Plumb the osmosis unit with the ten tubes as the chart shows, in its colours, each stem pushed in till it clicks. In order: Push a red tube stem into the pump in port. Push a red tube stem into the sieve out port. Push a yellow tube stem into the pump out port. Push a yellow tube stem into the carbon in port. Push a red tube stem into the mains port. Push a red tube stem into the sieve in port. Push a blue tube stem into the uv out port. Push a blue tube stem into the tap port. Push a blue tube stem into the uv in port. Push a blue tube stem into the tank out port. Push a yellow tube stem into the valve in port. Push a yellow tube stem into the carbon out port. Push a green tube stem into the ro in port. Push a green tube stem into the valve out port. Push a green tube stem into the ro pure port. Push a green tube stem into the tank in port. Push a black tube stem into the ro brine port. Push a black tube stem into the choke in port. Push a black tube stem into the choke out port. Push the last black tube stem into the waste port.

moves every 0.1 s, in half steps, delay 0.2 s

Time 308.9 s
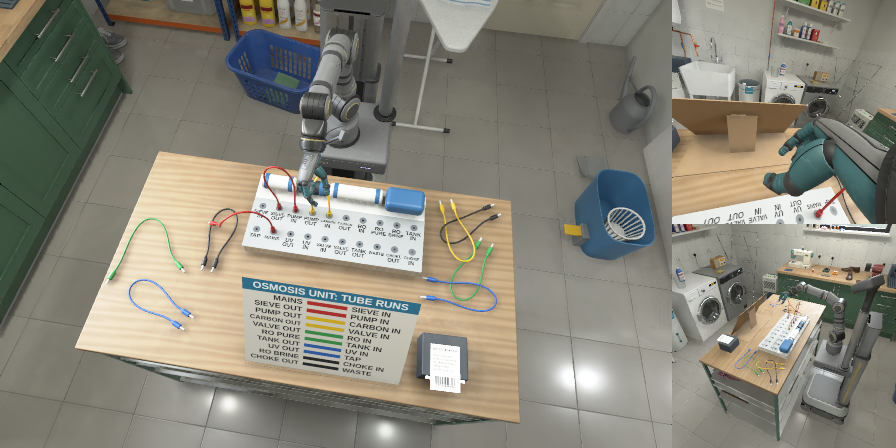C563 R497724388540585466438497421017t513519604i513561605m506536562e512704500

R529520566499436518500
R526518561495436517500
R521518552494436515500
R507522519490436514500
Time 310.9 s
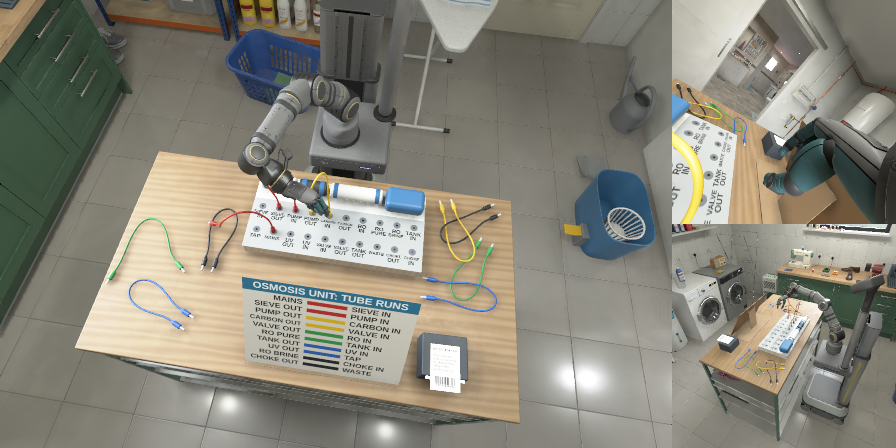C563 R495736382542590485572457445017t513519604i513561605m506536562e486720472

hold
B499497500
B499490500
B497482500
B496474500
B495467500
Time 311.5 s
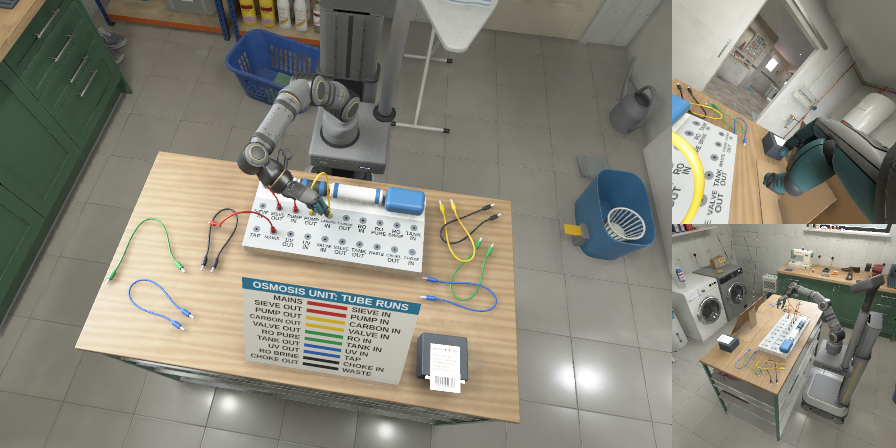C563 R494736383541590484572457445017t513519604i513561605m506536562e482720473

B495460500
B493453500
B492446500
B491441499
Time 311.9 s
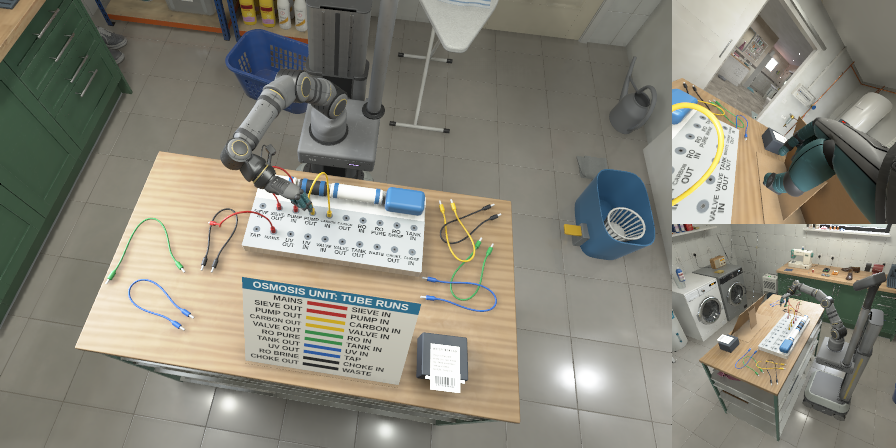C563 R480736387542590485572457445017t513519604i513561605m506536562e468720477

B491436499
B490432500
B489428500
B489426500
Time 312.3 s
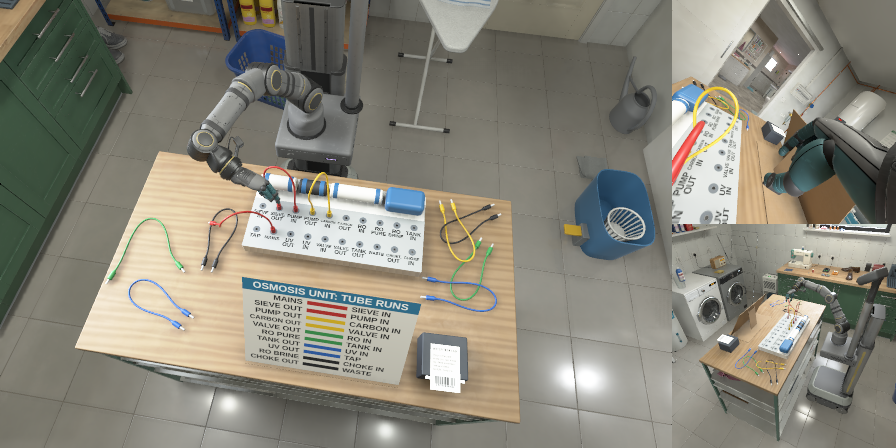C563 R457736394542590484572457445017t513519604i513561605m506536562e444720485

B489423500
R498500499 B489422500
B488421499
B488422499
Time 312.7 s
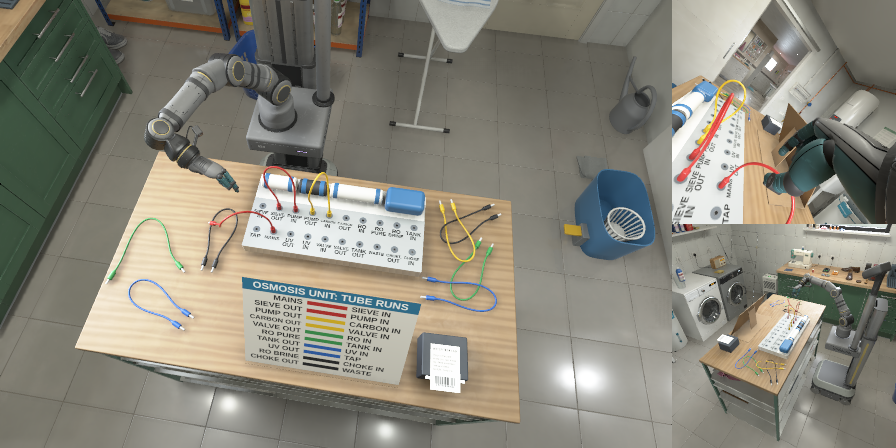C563 R428736403542590484572457445017t513519604i513561605m506536562e415720494

B489423500
B489425500
B489427500
B490431499
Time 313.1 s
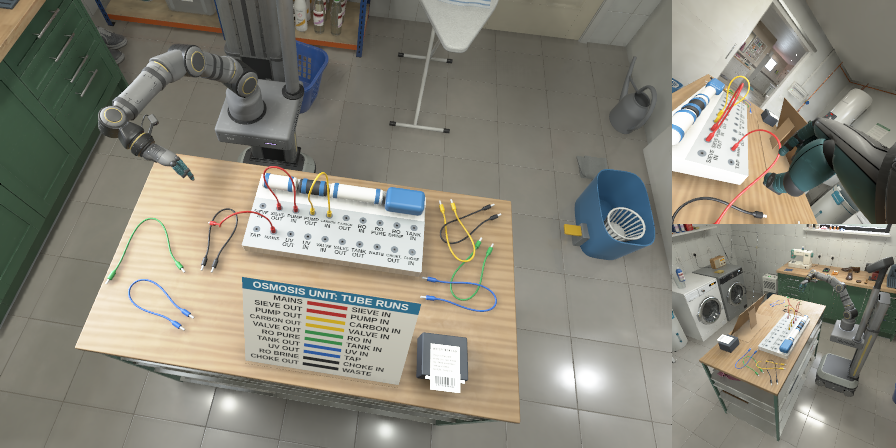C563 R398736412542590484571457445017t513519604i513561605m506536562e385720503

B491435500
B491440500
B492445500
B493451499
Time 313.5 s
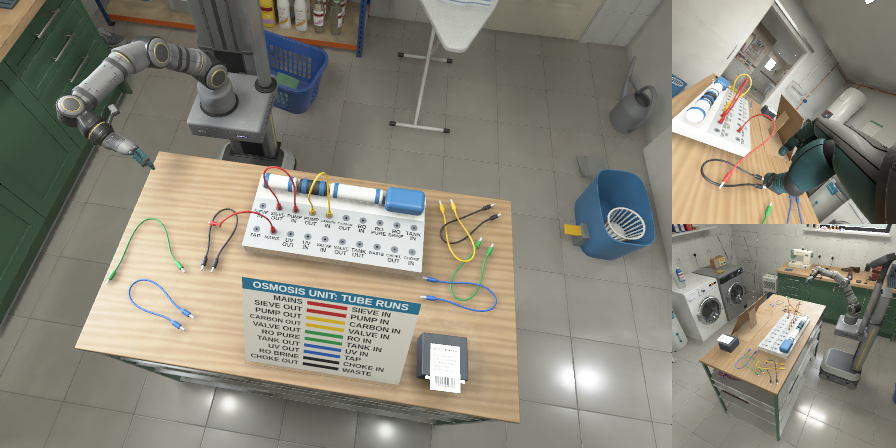C563 R371736420542590484571457445017t513519604i513561605m506536562e360720511

B494458500
B494465500
B496473500
B497480500
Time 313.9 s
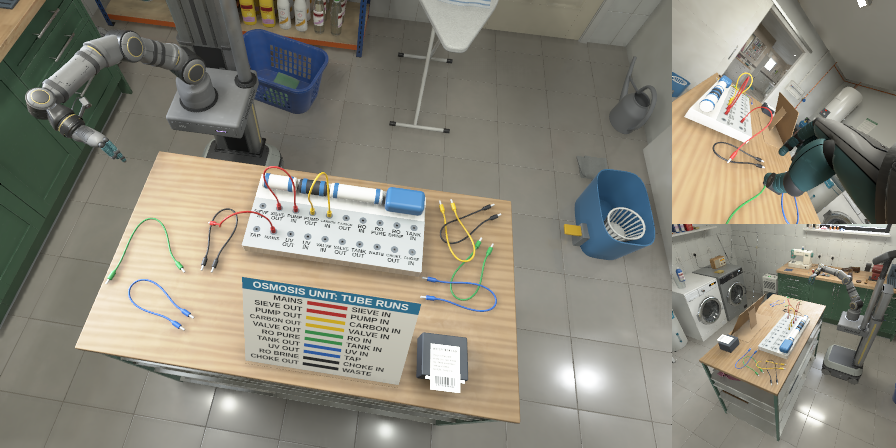C563 R353736426542590484571457445017t513519604i513561605m506536562e343720516

B499488500
hold
B500496504
B500493511
